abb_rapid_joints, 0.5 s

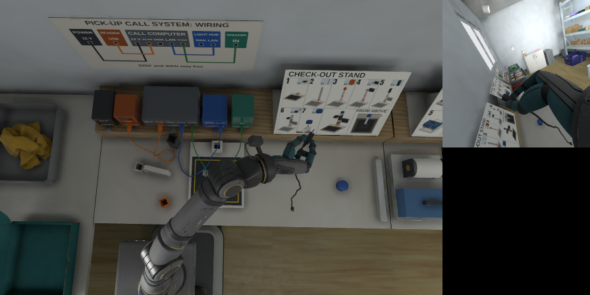R joints 13 22 -42 38 -15 57 104, 447 -392 619, 79 -50 -36, -53 -85 0, 2, tips 14 28 104, 13 48 106, 5 38 54. Torso joints 520. Base. Camera 272 -198 1314, 22 0 -98, 2 -100 0
MoveAbsJ [13.2,21.6,-42.2,38.5,-14.5,57.2,104.1], vmax, fine, tool0;
g_MoveTo 1.6;
Set_thumb [13.5,28.4,104.4];
Set_index [13.4,47.7,105.6];
Set_middle [5.4,37.6,53.7];
Set_torso [520.1];
Set_base [0.0,0.0,0.0];

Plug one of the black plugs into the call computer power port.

MoveAbsJ [6.3,16.6,-43.6,45.1,-19.8,55.1,106.2], vmax, fine, tool0;
g_MoveTo 0.3;
Set_thumb [14.4,35.5,102.4];
Set_index [13.9,41.4,103.3];
Set_middle [5.3,37.6,53.8];
